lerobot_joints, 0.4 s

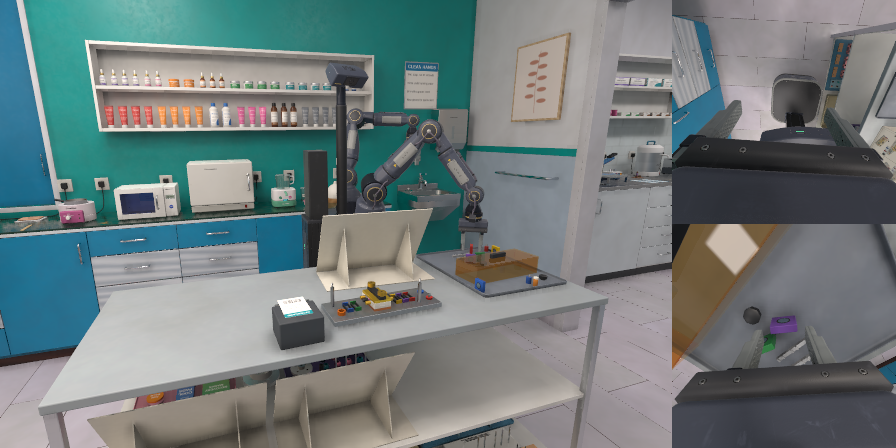R joints 14 36 -30 99 2 37 84, 399 -461 72, 0 0 -100, -84 55 0, 54. L joints -19 14 4 87 -19 87 26, 419 152 385, 0 0 -100, 0 -100 0, 110. Torso joints 574. Base. Camera -527 -1747 537, 25 94 -23, 97 -26 -1
{"right_j1.pos": 14.3, "right_j2.pos": 35.9, "right_j3.pos": -30.2, "right_j4.pos": 98.6, "right_j5.pos": 2.2, "right_j6.pos": 36.6, "right_j7.pos": 84.0, "right_grip.pos": 49, "left_j1.pos": -19.5, "left_j2.pos": 14.0, "left_j3.pos": 4.2, "left_j4.pos": 87.2, "left_j5.pos": -19.4, "left_j6.pos": 87.4, "left_j7.pos": 25.9, "left_grip.pos": 100, "t1.pos": 574.3, "forward.pos": 0.0, "left.pos": 0.0, "turn_left.pos": 0.0}

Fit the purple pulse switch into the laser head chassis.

{"right_j1.pos": 16.9, "right_j2.pos": 39.4, "right_j3.pos": -28.4, "right_j4.pos": 98.1, "right_j5.pos": 3.1, "right_j6.pos": 33.3, "right_j7.pos": 81.5, "right_grip.pos": 46, "left_j1.pos": -19.5, "left_j2.pos": 14.0, "left_j3.pos": 4.2, "left_j4.pos": 87.2, "left_j5.pos": -19.4, "left_j6.pos": 87.4, "left_j7.pos": 25.9, "left_grip.pos": 100, "t1.pos": 574.3, "forward.pos": 0.1, "left.pos": 0.0, "turn_left.pos": 0.0}
